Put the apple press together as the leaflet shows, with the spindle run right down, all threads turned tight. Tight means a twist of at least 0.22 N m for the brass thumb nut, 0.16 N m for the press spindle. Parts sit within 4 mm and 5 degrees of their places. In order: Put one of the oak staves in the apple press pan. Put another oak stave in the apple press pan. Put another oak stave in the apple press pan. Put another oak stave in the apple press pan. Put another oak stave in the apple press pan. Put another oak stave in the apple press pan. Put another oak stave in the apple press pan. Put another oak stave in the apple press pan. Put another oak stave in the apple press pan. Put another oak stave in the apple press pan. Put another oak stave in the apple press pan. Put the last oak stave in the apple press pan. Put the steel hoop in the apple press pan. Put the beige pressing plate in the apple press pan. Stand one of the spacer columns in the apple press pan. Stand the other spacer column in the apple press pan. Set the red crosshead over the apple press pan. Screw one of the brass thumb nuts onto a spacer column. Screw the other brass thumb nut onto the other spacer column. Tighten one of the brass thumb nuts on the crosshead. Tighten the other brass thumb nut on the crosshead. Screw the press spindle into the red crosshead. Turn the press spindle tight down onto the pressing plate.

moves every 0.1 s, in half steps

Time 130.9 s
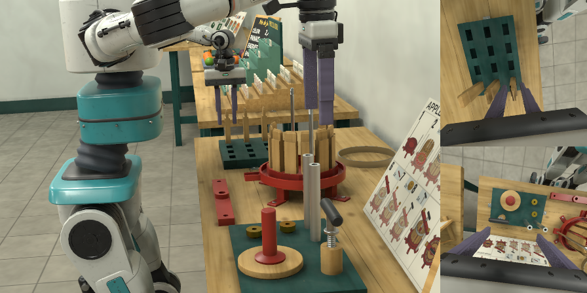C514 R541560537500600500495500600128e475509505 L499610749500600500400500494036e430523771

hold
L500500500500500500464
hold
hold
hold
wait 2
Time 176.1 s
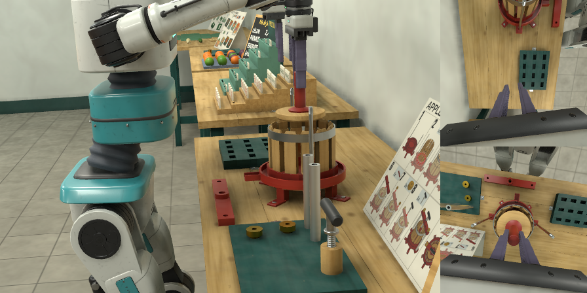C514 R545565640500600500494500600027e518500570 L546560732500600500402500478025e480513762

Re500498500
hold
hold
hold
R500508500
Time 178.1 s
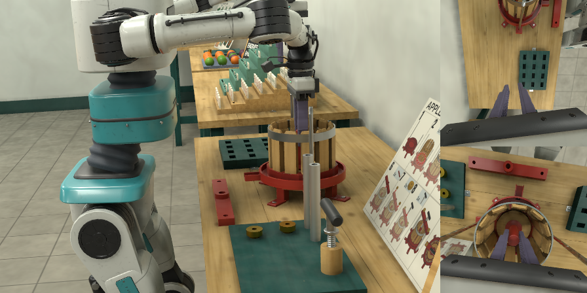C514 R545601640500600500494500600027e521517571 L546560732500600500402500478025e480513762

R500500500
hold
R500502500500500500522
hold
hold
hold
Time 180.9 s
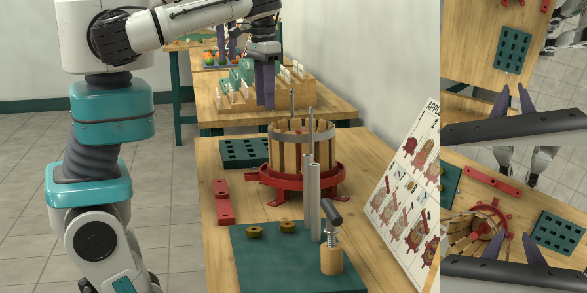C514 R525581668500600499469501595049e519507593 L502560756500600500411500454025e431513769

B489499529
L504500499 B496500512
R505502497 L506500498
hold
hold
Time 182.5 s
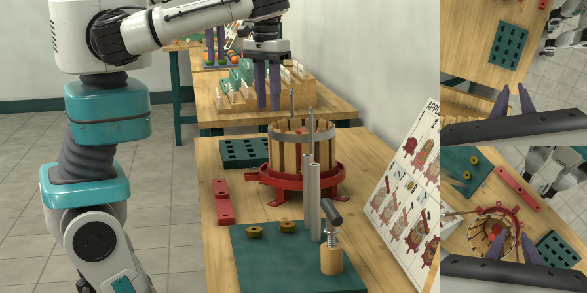C514 R526578644500600500436500577040e520506570 L493560760500600500414500449025e421513768

R519490399498466501500e485504405
R522490399498466501500e477506405
R522492399498466501500e472508411
R521494397498466501500e467512414
R521498397498464501500e461512416
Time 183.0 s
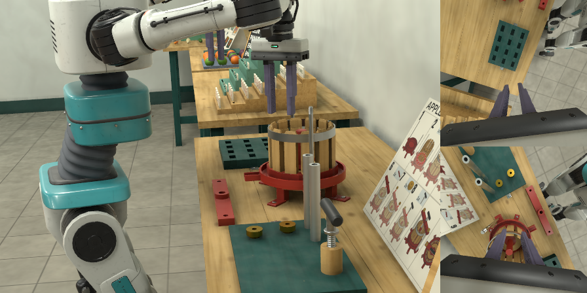C514 R532576616500600500414500551040e513508543 L493560760500600500414500449025e421513768

R521502397498464501500
R522508399498466501500
R520516400500466500500
R520524403499464498500
R519532409499464498500
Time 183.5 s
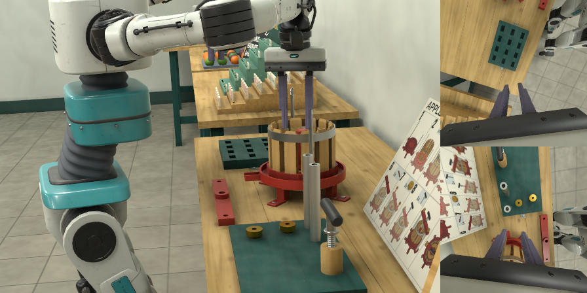C514 R537579588500600501402500520040e499515522 L493560760500600500414500449025e421513768

R517542421497466499500
R515548435497470499500
R510540460500478500500
R503528483500486500500
R499516496
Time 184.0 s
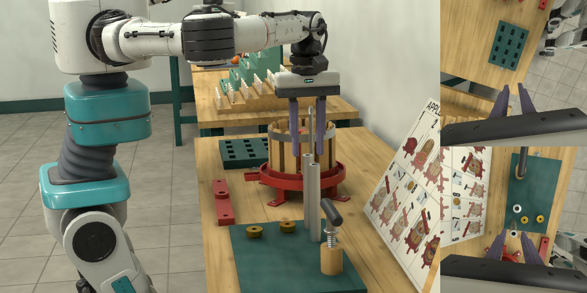C514 R540590573499600501400499495040e492520516 L493560760500600500414500449025e421513768

hold
R500500500
hold
hold
R501508502
R503518501
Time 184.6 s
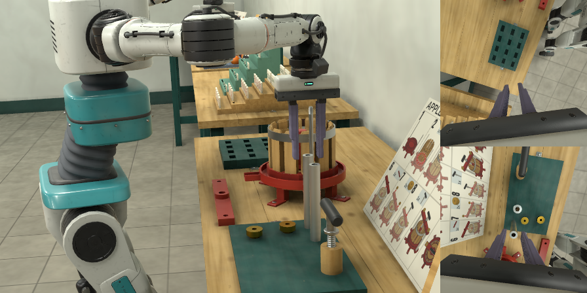C514 R540591573500600500400500495040e492520516 L493560760500600500414500449025e421513768

R502528499e501498502
R502534499500498500500
R500528500
R500520500
R500510500
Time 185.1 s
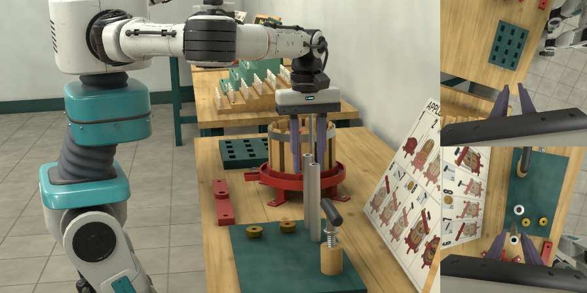C514 R540598573500600500400500494040e493521516 L493560760500600500414500449025e421513768

hold
hold
hold
R500500500500500500460
hold
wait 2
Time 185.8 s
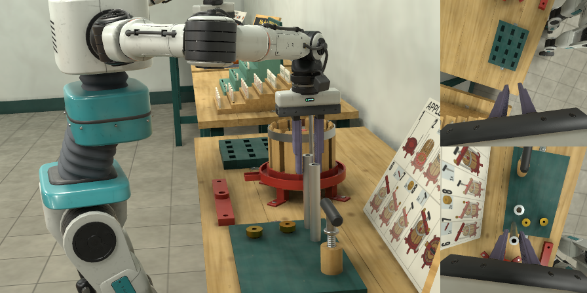C514 R540599573500600500400500494021e493521516 L493560760500600500414500449025e421513768

hold
hold
R500492500
R500480500
R501456502
R499428503
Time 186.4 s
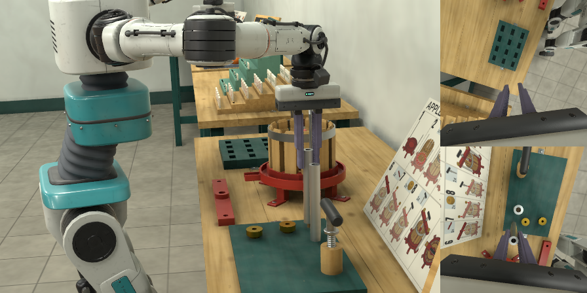C514 R540594573500600500400500494021e493520516 L493560760500600500414500449025e421513768

R497410514
R493404533
R489410553
R486420569e537458541
R485430582
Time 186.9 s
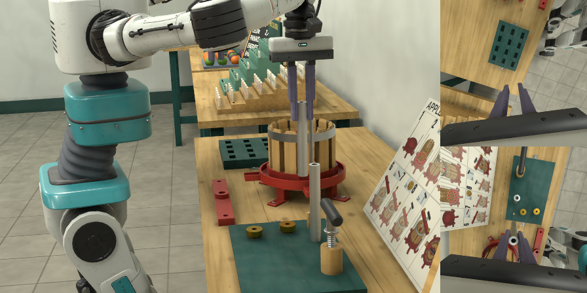C514 R538570584500600500400500494021e498512522 L493560760500600500414500449025e421513768

R484436588
R483442590
R484444592
R487444593
R491446595e530456581
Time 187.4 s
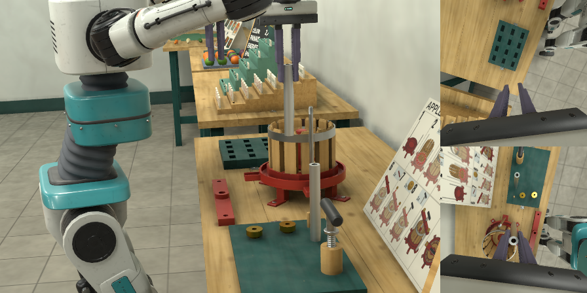C514 R534553609499600500400499494021e510502540 L493560760500600500414500449025e421513768

R496452599e524456587
R501456600
R506458599
R511462600
R517466602
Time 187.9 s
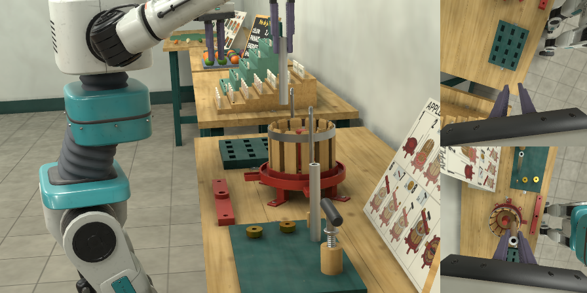C514 R534542634499600499400499494021e515492568 L493560760500600500414500449025e421513768

R523470603e494478610
R525474599e485482608
R525478592e479490605
R524484583
R524490575
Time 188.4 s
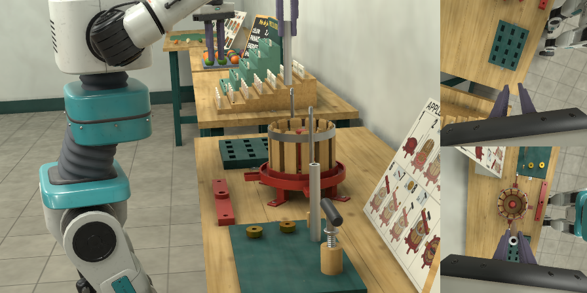C514 R541534663499600499400499494021e511489599 L493560760500600500414500449025e421513768

R517504558
R511518531
R507518510
hold
R502500499
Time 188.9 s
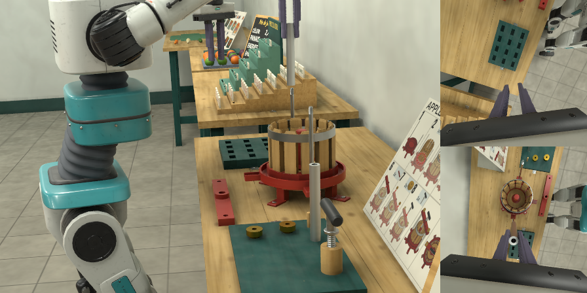C514 R543537672500600500400500494021e508491610 L493560760500600500414500449025e421513768

hold
hold
R502504499
R502510499501500497500
R502512499
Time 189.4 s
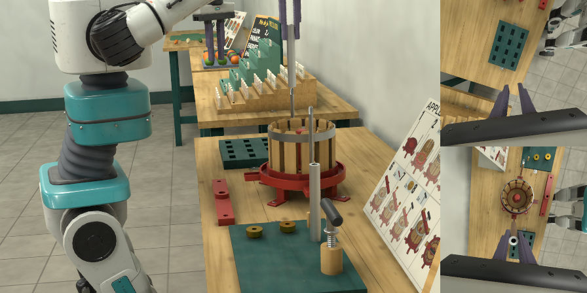C514 R543538672501600500400501494021e508492609 L493560760500600500414500449025e421513768

R499512498
R500514500
R500516500
R500526500
R500536500
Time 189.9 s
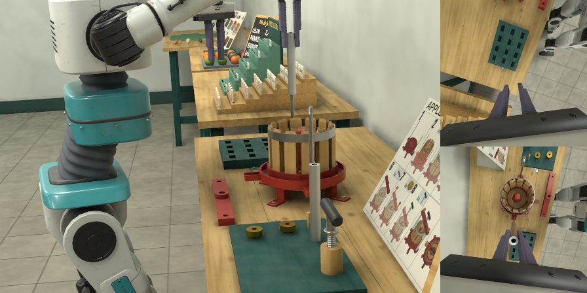C514 R543543672501600500400501494021e510494606 L493560760500600500414500449025e421513768

R500550500e513516487
R501574502e516526485
R503610501e525546483
R509506503498500501500
hold
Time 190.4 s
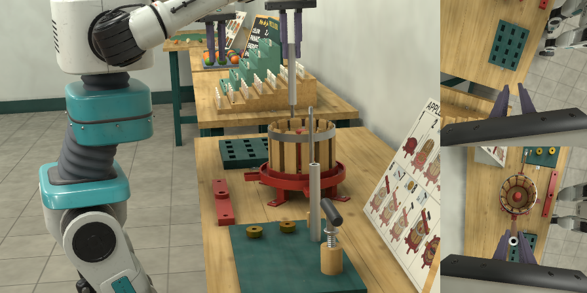C514 R544545672499600501400499494022e512497604 L494561760499600500414500449025e421513768

hold
R502498499500500493500
hold
R506500498
R503490498
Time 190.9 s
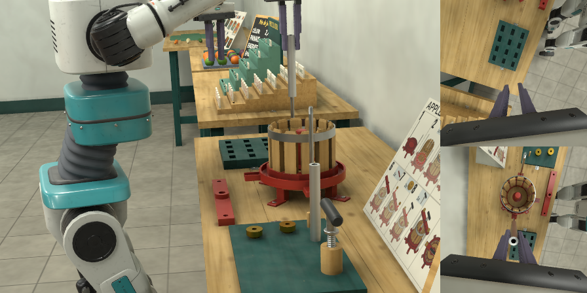C514 R543544672501600502400501494021e511495605 L493560760500600500414500449025e421513768

R503480498
R506472498497500499500
R507468496
R505470497497500499500
R505476497
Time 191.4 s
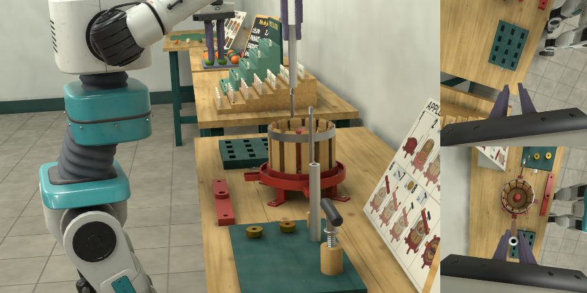C514 R544538672500600501400500494021e509492608 L493560760500600500414500449025e421513768

R500488500497500499500
hold
hold
hold
R498504501503500501500
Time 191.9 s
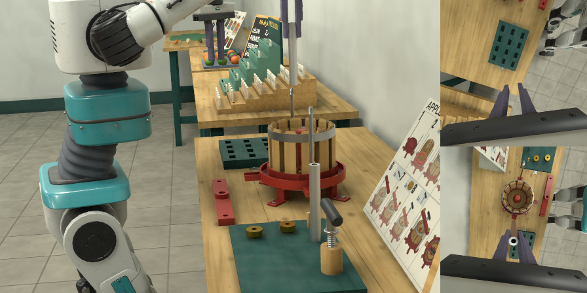C514 R544537672500600500400500494021e508492610 L493560760500600500414500449025e421513768

R497510502504500499500
R497512499503500501500e508498480
R499512498504500502500
R498512501
R498516501
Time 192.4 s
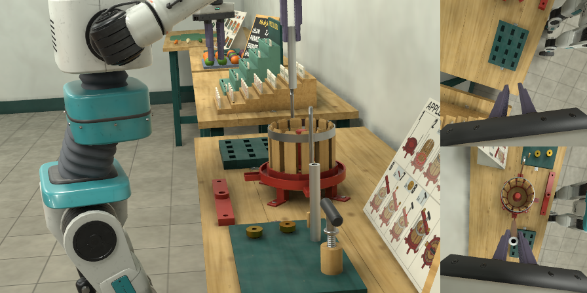C514 R544539672500600503400501494021e510492605 L493560760500600500414500449025e421513768

R499530503
R501548502
R501572502
R502600503
R509506503498500501500
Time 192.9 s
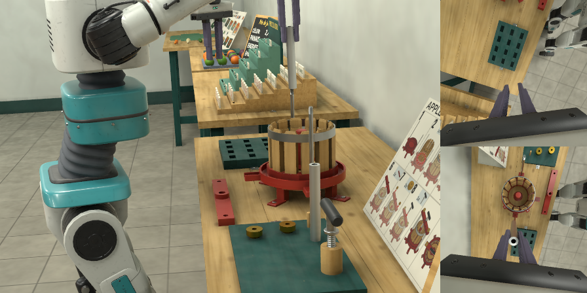C514 R543539671503600506400503495021e512492603 L491559759501600500414501449025e421512768

R511506505498500504500
hold
hold
hold
R499504498
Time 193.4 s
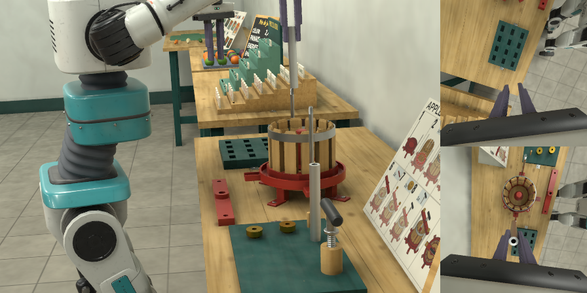C514 R544539672502600506400503495021e511493603 L493560760500600500414500449025e421513768

R500500500497500502500
R496494498495498503500
R493488497495498503500
R496484501496500501500
R496490501
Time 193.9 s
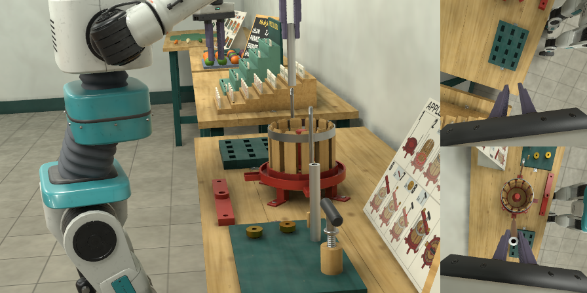C514 R543537672500600502400500494021e509492607 L493560760500600500414500449025e421513768

hold
hold
hold
R501504502503500501500
R501510502504500502500
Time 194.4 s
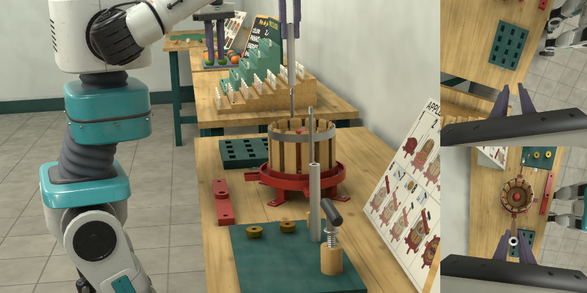C514 R543537672500600503400500494021e510492606 L493560760500600500414500449025e421513768

R500514500
R500514500
R500512500
R500514500
R500524500e507504488
